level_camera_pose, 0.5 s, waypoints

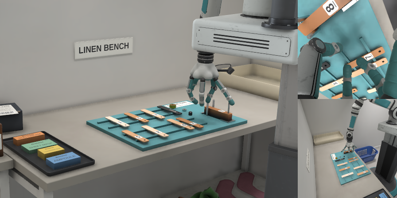R 218 500 1798, 0 100 0, -75 0 -66, 36, tips 0 -27 146, 110 -36 132, 15 21 146, -15 21 146, -105 -35 136. Camera 596, 1 27 96, 100 -3 0
R555625699500600500425500434036t500500500i500500500m500500500r500500500l500500500

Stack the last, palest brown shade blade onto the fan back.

R542635687500600500423500436038i502499498r499501500l493498493
